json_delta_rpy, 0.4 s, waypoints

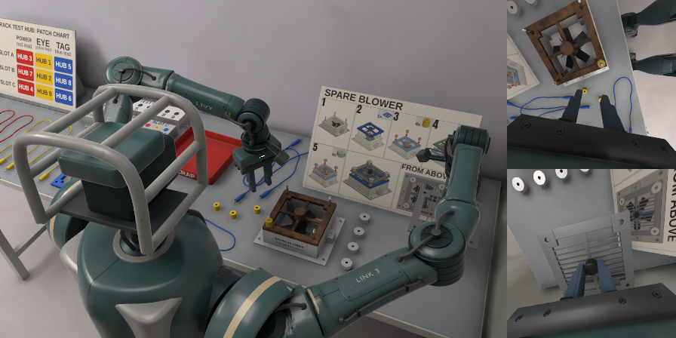R 608 -335 145, 1 1 -100, 97 22 1, 22. L 419 74 166, 1 0 -100, -93 38 -1, 34. Base. Camera -224 -486 968, 56 50 -66, 62 -78 -7

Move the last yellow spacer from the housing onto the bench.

{"right": {"position": {"x": -0.3, "y": -0.5, "z": 0.7}, "rotation": {"roll": 0.5, "pitch": 0.4, "yaw": -0.1}, "grip": 0.12}, "left": {"position": {"x": -29.9, "y": -44.6, "z": -48.5}, "rotation": {"roll": -0.1, "pitch": 0.0, "yaw": -0.2}, "grip": 0.30}, "base": {"forward": -0.5, "left": -0.2, "turn_left": 0.0}}
